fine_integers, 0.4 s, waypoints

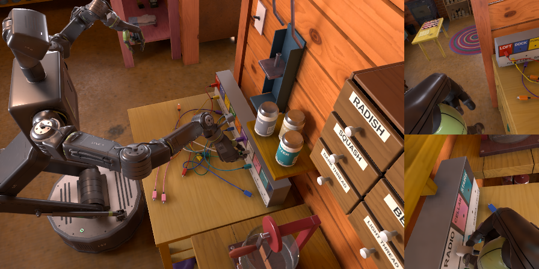R 692 -336 105, 75 17 -64, -8 -94 -34, 1, tips 11 36 124, 16 58 126, 7 45 63, -10 43 56, -22 42 51. L 389 215 254, 9 -36 -93, -97 -24 0, 12, tips 15 -27 124, 15 -66 125, 6 -43 74, -10 -40 66, -21 -40 59. Base. Camera 322 -982 1125, 18 60 -78, 96 -28 1
69249,-33631,10537,-25887,3072,-11576,114,1133,3565,12367,1568,5841,12582,671,4517,6285,-1006,4327,5618,-2208,4220,5115,38918,21529,25390,22601,-17690,4380,1220,1513,-2744,12439,1490,-6601,12507,638,-4326,7398,-1011,-3988,6594,-2116,-3956,5919,0,0,0

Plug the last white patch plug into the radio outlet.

69919,-33162,10532,-25855,2944,-11645,0,1941,6724,10856,2277,2481,10820,666,4523,6283,-1016,4352,5602,-2173,4222,5122,39029,21552,25342,22589,-17671,4361,1194,1498,-2692,12437,1443,-6599,12495,629,-4325,7407,-1019,-3981,6596,-2153,-3966,5874,6,3,1
